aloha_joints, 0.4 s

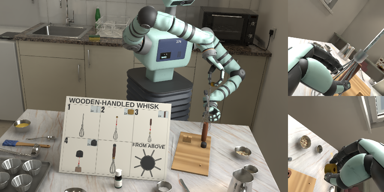R joints 127 42 -102 107 -131 81 -138, 508 -29 1088, 19 -37 -91, 90 43 1, 14, tips 13 28 104, 18 56 105, 3 53 105. L joints 39 42 -75 107 102 52 4, 460 14 882, 34 -94 -5, -94 -34 -5, 22, tips 14 -19 104, 18 -53 105, 4 -56 105. Torso joints 250. Base. Camera 1472 -874 1582, -81 42 -42, 44 90 5
[0.677, 0.741, -1.310, 1.865, 1.787, 0.903, 0.074, 0.28, 0.014, -0.019, 0.104, 0.018, -0.053, 0.105, 0.004, -0.056, 0.105, 2.213, 0.726, -1.775, 1.875, -2.291, 1.422, -2.414, 0.18, 0.013, 0.028, 0.104, 0.018, 0.056, 0.105, 0.003, 0.053, 0.105, 0.250, 0.000, 0.000, 0.000]

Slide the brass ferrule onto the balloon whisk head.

[0.678, 0.741, -1.310, 1.867, 1.792, 0.904, 0.070, 0.09, 0.014, -0.034, 0.101, 0.017, -0.045, 0.103, 0.004, -0.049, 0.102, 2.283, 0.597, -1.730, 1.906, -2.268, 1.598, -2.294, 0.00, 0.013, 0.037, 0.101, 0.018, 0.051, 0.103, 0.003, 0.050, 0.104, 0.250, 0.000, 0.000, 0.000]
